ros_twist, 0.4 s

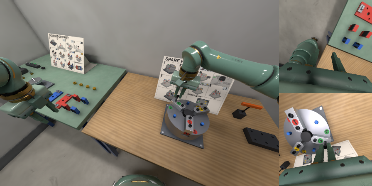R 480 -196 183, -1 -1 -100, 45 89 -1, 12. L 348 376 196, -1 0 -100, 99 -17 -1, 42. Base. Camera 152 1 539, 69 1 -72, 1 -100 0

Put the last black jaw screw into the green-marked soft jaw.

right_twist: {linear: {x: 0.001, y: -0.002, z: -0.021}, angular: {x: 0.00, y: 0.00, z: 0.00}}
right_gripper: {position: 0.000}
left_twist: {linear: {x: 0.000, y: 0.000, z: 0.000}, angular: {x: 0.00, y: 0.00, z: 0.00}}
left_gripper: {position: 0.042}
cmd_vel: {linear: {x: 0.000, y: 0.000}, angular: {z: 0.000}}
